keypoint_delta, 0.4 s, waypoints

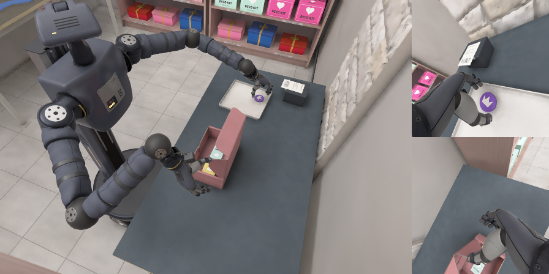R 13 735 399, 68 56 47, -4 67 -74, 81, tips 15 -1 124, 21 95 125, 4 95 125, -13 94 122, -28 95 107. L 308 941 1010, 2 100 1, -95 2 -31, 69, tips 15 -5 124, 24 -89 125, 7 -89 125, -10 -41 66, -21 -39 60. Base. Camera 987, 1 80 60, 100 -1 0

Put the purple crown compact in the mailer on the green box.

R500500500501504497501497503t500500500i500499500m500500500r500499500l500500500 L501529500504501501495501499t500500500i500500500m500500500r500500499l500500500
